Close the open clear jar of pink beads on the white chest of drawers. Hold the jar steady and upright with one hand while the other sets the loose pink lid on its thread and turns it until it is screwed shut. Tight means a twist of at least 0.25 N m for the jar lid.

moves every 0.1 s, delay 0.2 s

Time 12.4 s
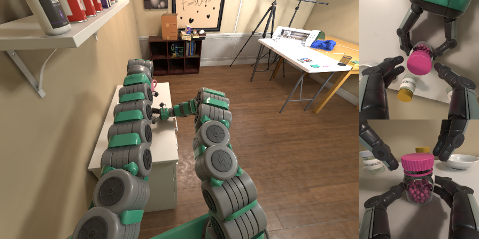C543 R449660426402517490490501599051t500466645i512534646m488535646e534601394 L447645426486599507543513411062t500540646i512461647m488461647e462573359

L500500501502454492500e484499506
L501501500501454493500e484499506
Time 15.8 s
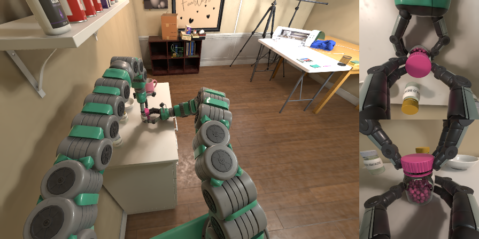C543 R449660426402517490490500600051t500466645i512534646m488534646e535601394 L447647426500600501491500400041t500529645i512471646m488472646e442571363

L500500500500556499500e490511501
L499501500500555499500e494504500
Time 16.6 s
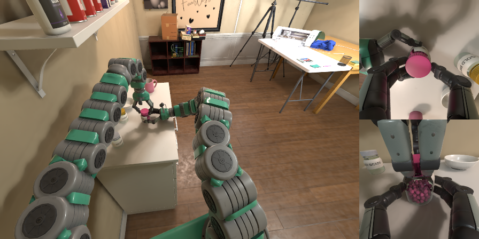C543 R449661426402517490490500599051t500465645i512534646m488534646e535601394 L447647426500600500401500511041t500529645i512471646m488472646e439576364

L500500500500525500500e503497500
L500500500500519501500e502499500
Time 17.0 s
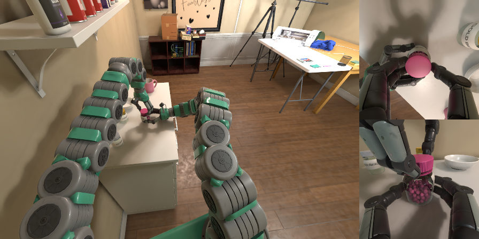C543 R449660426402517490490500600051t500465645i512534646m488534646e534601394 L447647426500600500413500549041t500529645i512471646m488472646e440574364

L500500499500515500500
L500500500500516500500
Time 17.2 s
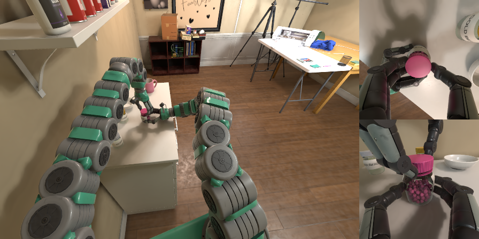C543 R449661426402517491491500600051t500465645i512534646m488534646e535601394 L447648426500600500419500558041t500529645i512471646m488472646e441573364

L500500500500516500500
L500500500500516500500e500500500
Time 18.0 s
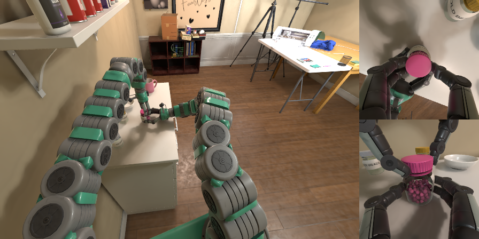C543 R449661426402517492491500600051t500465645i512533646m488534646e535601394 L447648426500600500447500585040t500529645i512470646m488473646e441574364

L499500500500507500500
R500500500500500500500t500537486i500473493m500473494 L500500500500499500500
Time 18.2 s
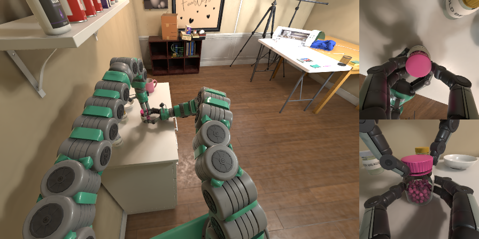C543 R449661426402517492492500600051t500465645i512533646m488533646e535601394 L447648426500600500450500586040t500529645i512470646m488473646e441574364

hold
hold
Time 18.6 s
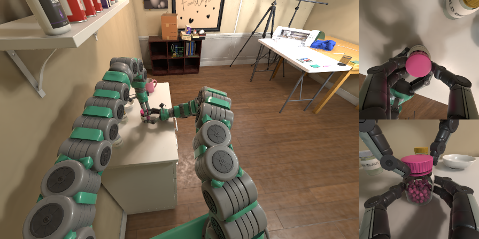C543 R449661426402518493493500600051t500465645i512533646m488534646e535600393 L447648426500600500448500585040t500529645i512470646m488473646e441574364

L500499500500501500500t500477493i500520495m500517496
Lt500494499i500505499m500504499
Lt500501500i500499500m500499500
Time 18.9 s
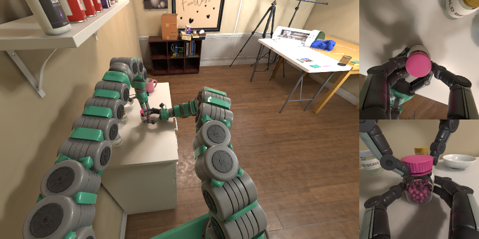C543 R449660426402518493493500600051t500465645i512533646m488534646e535601393 L447648426500600500448500585041t500529645i512470646m488473646e441574364

Lt500501500i500499500m500499500
Lt500501500i500499500m500498500
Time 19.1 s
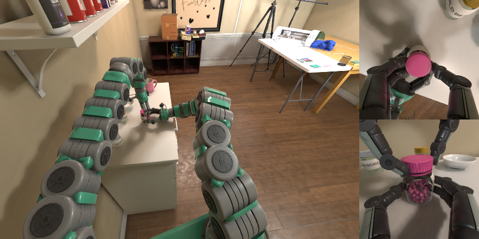C543 R449661426402518493493500600051t500465645i512533646m488534646e535601393 L448647426500600500448500585043t500531645i512469647m488472646e441574364

L500498500t500502500i500498500m500497500
L500494500t500506500i500493500m500491500
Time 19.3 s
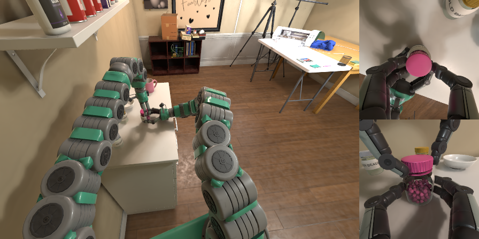C543 R449661426402518492492500600051t500465645i512534646m488534646e535601393 L448647426500600500448500586045t500532645i512468647m488471646e441574364

L500488501501500500500t500514500i500488500m500484500
L502480503504500500500t500513500i500488500
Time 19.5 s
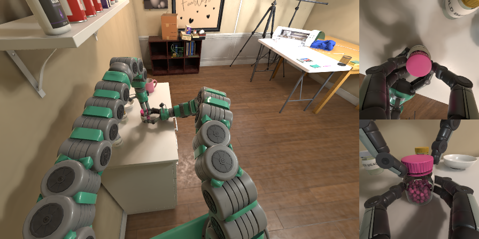C543 R449661426402518492492500600051t500465645i512534646m488534646e535601394 L448646426500600500449500586050t500534645i512466647m488468646e441574364

L505473507507500500500
R499498503 L508471511512500500500
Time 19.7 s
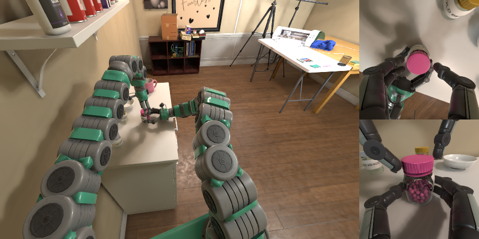C543 R449661426402517492492500600051t500465645i512534646m488534646e535601394 L448643427500600502448498586068t500543645i512458647m488458646e441572363

R498497508 L511472515516500499500
R497497515 L512474517518500499500
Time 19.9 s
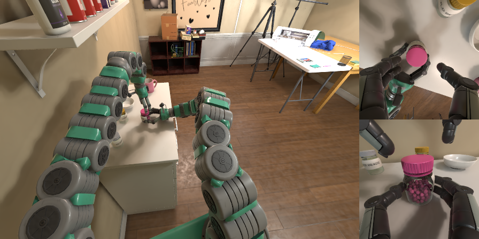C543 R449660427402517492492500600051t500465645i512534646m488534646e535601394 L449637429500600510449492585074t500546645i512455647m488455646e442566360

R496498521 L513476518518500500500
R496498524 L510482516515500500500
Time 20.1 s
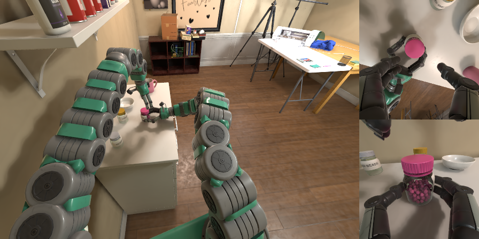C543 R448660429402518492492500600051t500465645i512534646m488534646e533602395 L452631433501597522448481584075t500547645i512455647m488454646e444558355

R496499523 L508485513512500499500
R495500523 L504494507507500499500
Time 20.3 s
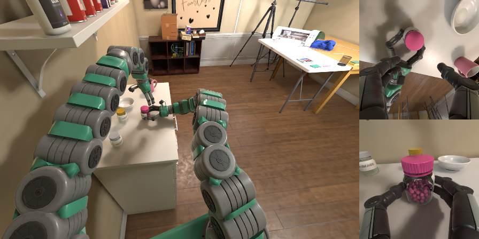C543 R447659435402518491491500600051t500465645i512534646m488534646e531604397 L454627437501594533449472581075t500547645i512454647m488454646e447554352

R495499525 L502497502
R496500525i500472492m500471492
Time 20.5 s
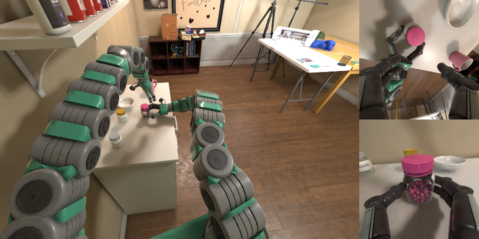C543 R446659439402518491491500600051t500465645i512534646m488534647e529607399 L455625439502592538448468579075t500547645i512454647m488454646e448553350

R496501524
R496500524 L500500500
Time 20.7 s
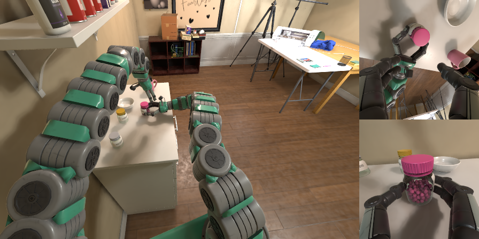C543 R446659445402518491491500600051t500465645i512534646m488534646e528611401 L455625439502592539448468579075t500547645i512454647m488454646e448552350

R496502523
R497502521
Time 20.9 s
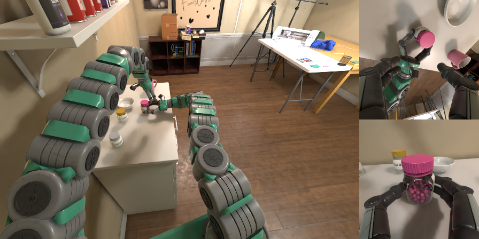C543 R444659450402518491491500600051t500465645i512534646m488534646e526615403 L455625439502592539448468579075t500547645i512454647m488454646e448552350

R497502517
R499503512
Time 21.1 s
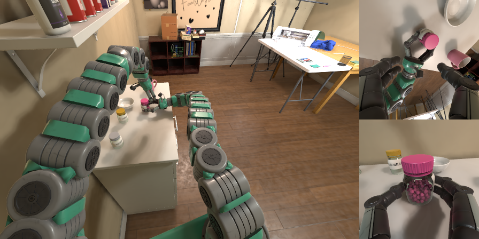C543 R444660454402518491491500600051t500465645i512534646m488534646e525621405 L455625439501592539448468579075t500547645i512454647m488454646e448552350

R499502507
hold
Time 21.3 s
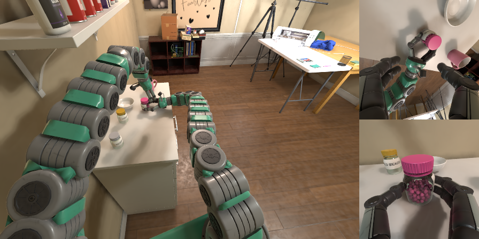C543 R443660457402518491491500600051t500465645i512534646m488534646e525625406 L455625439502592539448468579075t500547645i512454647m488454646e448552350

R500502501
hold
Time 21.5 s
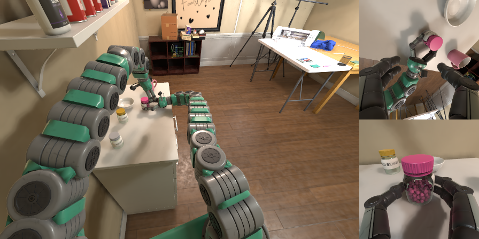C543 R443661457402518492491500600051t500465645i512534646m488534646e525626406 L455625439502592539448468579075t500547645i512454647m488454646e448552350

hold
R501500500500501500500t500528491i500478495m500478495
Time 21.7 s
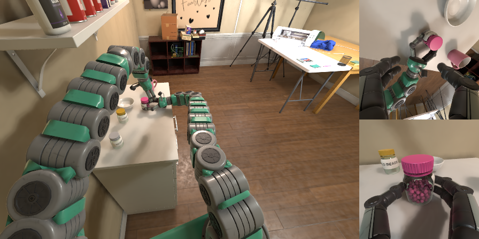C543 R443661458402517492492500600051t500465645i512534646m488534646e525626406 L455625439502592539448468579075t500547645i512454647m488454646e448552350

R502500500500502500500t500510498i500492499m500492499
Rt500499500i500501500m500501500
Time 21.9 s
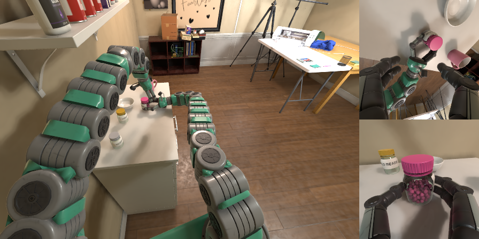C543 R443661458402517492492500600052t500465645i512534646m488534646e525625406 L455625439502592539448468579075t500547645i512454647m488454646e448552350

R501500500t500499500i500501500m500501500
Rt500499500i500501500m500501500
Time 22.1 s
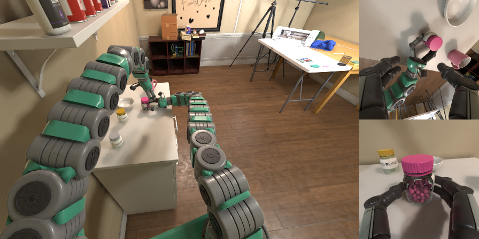C543 R444661458402517494494500600054t500464645i512535647m488536647e525624405 L455625439502592539448468579075t500547645i512454647m488454646e448552350

R502500500t500498500i500502500m500502500
R505499501t500495500i500505500m500505500
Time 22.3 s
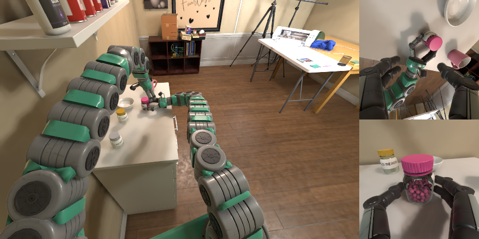C543 R444661457402517494494500600056t500463645i512536647m488537647e525624405 L455625439502592539448468579075t500547645i512454647m488454646e448552350

R509498501t500488500i500511500m500511500
R517495502500500499500t500485500i500515500m500515500
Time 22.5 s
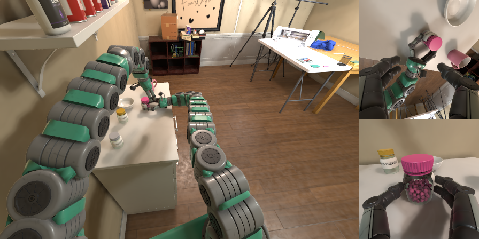C543 R445661458402517494493500600060t500461645i512538647m488538647e526624405 L455625439502592539448468579075t500547645i512454647m488454646e448552350

R525493502500500498500
R532489503501499497500
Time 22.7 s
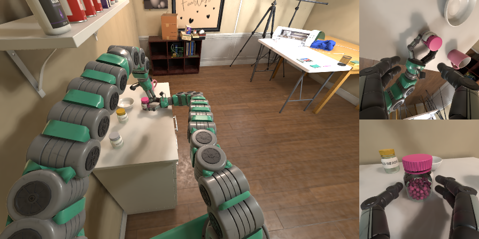C543 R448660458402518494494500600076t500452645i512546647m488546647e528623405 L455625439502592539448468579075t500547645i512454647m488454646e448552350

R535486503501498495500
R535484503501498492500
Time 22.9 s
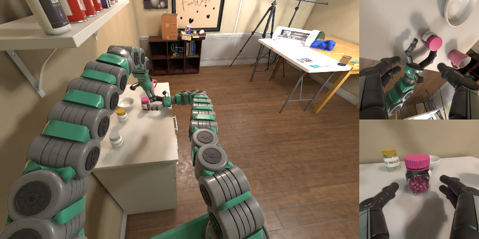C543 R454658458402520494494500600088t500447645i512552647m488552647e532620405 L455625439502592539448468579075t500547645i512454647m488454646e448552350

R532483503500498490500i500501500
R525484504500498490500
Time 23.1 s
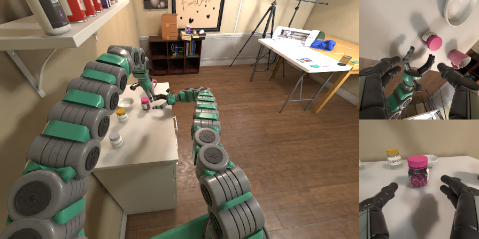C543 R462655459403525493492499600089t500446645i512552647m488553647e537616405 L455625439502592539448468579075t500547645i512454647m488454646e448552350

R517487503500498491500
R508492501
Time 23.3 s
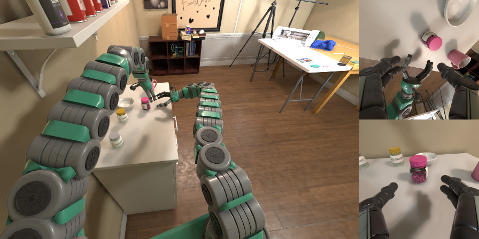C543 R468651460406532492491500600089t500447645i512553647m488553647e540611406 L455625439502592539448468579075t500547645i512454647m488454646e448552350

hold
R500501500500500500500
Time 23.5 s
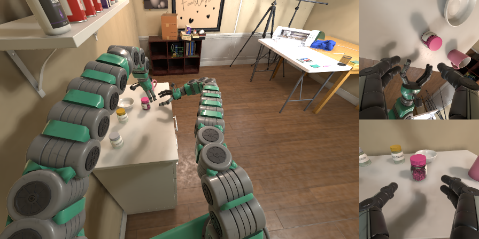C543 R470649460407536491490500600089t500446645i512553647m488553647e541609406 L455625439502592539448468579075t500547645i512454647m488454646e448552350

hold
hold
